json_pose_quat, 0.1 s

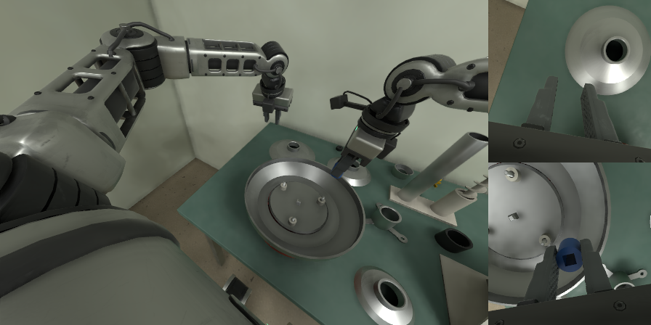R 461 13 199, 1 14 -99, 100 -5 0, 24. L 586 262 189, 33 6 -94, 17 -98 0, 27. Base. Head 35 45. Camera 106 47 488, 58 41 -71, 57 -82 0
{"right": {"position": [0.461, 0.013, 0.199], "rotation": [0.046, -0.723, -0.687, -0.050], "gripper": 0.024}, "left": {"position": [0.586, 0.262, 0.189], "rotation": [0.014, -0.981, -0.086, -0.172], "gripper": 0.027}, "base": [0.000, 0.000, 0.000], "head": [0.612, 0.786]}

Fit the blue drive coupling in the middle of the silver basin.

{"right": {"position": [0.414, 0.042, 0.191], "rotation": [0.052, -0.696, -0.715, -0.049], "gripper": 0.000}, "left": {"position": [0.585, 0.262, 0.190]}}
